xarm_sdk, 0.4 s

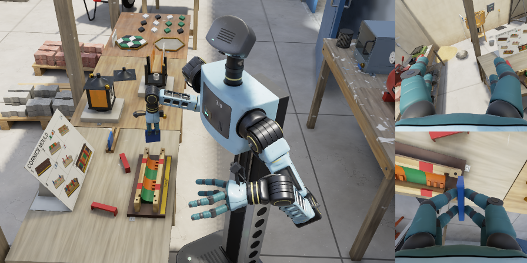R 198 -428 186, 1 -6 -100, -28 -96 6, 6, tips 19 -12 131, 19 11 131, -19 11 131, -19 -11 131. L 386 367 579, 82 -52 -24, -57 -75 -33, 112, tips 19 66 131, 19 -66 131, -19 -66 131, -19 66 131. Base. Camera 748 982 1368, -39 -68 -62, -88 47 3
right.set_servo_cartesian([198.1, -427.6, 186.0, 176.6, -1.4, -16.1])
right.set_gripper_position(48)
right.move_thumb(18.8, -11.7, 130.8)
right.move_index(18.6, 10.8, 130.6)
right.move_middle(-18.6, 11.5, 130.6)
right.move_ring(-18.6, -11.1, 130.7)
left.set_servo_cartesian([386.4, 367.1, 579.4, -125.4, -66.0, -89.2])
left.set_gripper_position(850)
left.move_thumb(18.6, 66.1, 131.0)
left.move_index(18.6, -66.1, 131.0)
left.move_middle(-18.6, -66.1, 131.0)
left.move_ring(-18.6, 66.1, 131.0)
base.move(0.0, 0.0, 0.0)

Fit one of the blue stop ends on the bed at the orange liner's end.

right.set_servo_cartesian([212.5, -387.7, 169.7, 179.9, -0.1, -28.6])
right.set_gripper_position(0)
right.move_thumb(18.8, 0.1, 125.6)
right.move_index(18.6, -7.9, 120.8)
right.move_middle(-18.6, -6.0, 121.7)
right.move_ring(-18.6, 7.4, 121.3)
left.set_servo_cartesian([386.4, 367.3, 579.3, -125.2, -66.0, -89.4])
base.move(0.0, -0.1, 0.0)
